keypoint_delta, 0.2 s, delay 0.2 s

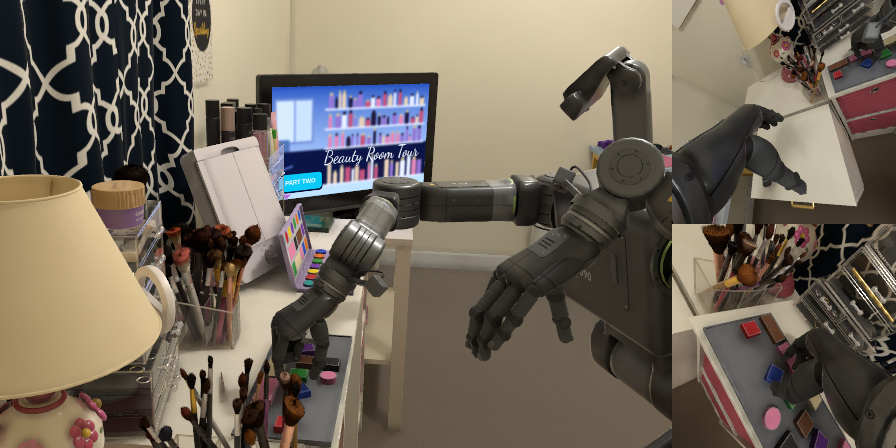R -46 526 960, 0 100 -1, -90 0 -43, 21, tips 15 21 124, 15 72 126, 6 44 74, -10 40 66, -21 39 59. L 226 341 724, 0 100 0, 97 0 24, 96, tips 15 12 123, 21 -106 124, 4 -106 125, -13 -107 122, -28 -104 102. Camera 568, 1 28 96, 100 -3 0

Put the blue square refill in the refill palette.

R500500502504501502496501498t500500500i500500500m500500500l500500500 L500500500
